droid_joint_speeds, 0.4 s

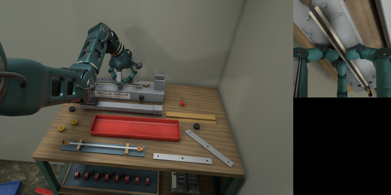R joints 6 46 59 -34 -83 -124, 639 -119 59, 0 -1 -100, -43 90 -1, 16, tips 0 -17 136, 14 8 136, -14 8 136. Torso joints 652. Base. Camera -88 -205 574, 78 -3 -63, 0 -100 4

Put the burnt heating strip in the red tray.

[0.00, 0.00, -0.01, 0.00, 0.00, 0.00, 1.00, 0.000, 0.015, 0.000, -0.013, -0.007, 0.000, 0.013, -0.009, 0.000, 0.000, 0.000, 0.000, 0.000]
